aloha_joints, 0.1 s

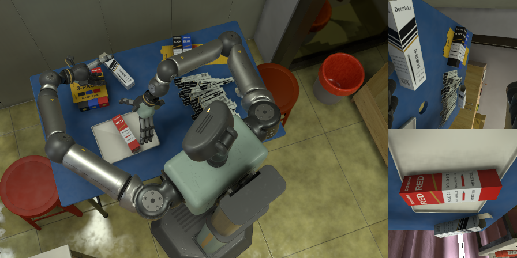R joints 79 25 -77 118 -68 -7 3, 425 93 105, 4 56 -83, -100 7 0, 126, tips 0 -99 128, 23 98 132, 0 98 132, -23 98 132. L joints 96 26 -135 57 34 64 -79, 670 54 145, -14 -90 -40, -7 -40 91, 126, tips 0 76 145, 23 -74 147, 0 -74 147, -23 -74 147. Torso joints 595. Base. Camera -150 330 1734, 23 -24 -94, -61 -79 5
[1.677, 0.460, -2.354, 0.996, 0.589, 1.124, -1.384, 1.00, 0.000, 0.076, 0.145, 0.023, -0.074, 0.147, 0.000, -0.074, 0.147, -0.023, -0.074, 0.147, 1.385, 0.439, -1.336, 2.064, -1.191, -0.130, 0.050, 1.00, 0.000, -0.099, 0.128, 0.023, 0.098, 0.132, 0.000, 0.098, 0.132, -0.023, 0.098, 0.132, 0.595, 0.000, 0.000, 0.000]

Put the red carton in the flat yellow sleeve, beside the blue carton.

[1.676, 0.460, -2.354, 0.995, 0.588, 1.125, -1.384, 1.00, 0.000, 0.076, 0.145, 0.023, -0.074, 0.147, 0.000, -0.074, 0.147, -0.023, -0.074, 0.147, 1.361, 0.388, -1.365, 2.013, -1.169, -0.170, 0.028, 1.00, 0.000, -0.098, 0.129, 0.023, 0.097, 0.132, 0.000, 0.098, 0.131, -0.023, 0.098, 0.131, 0.595, 0.000, 0.000, 0.000]
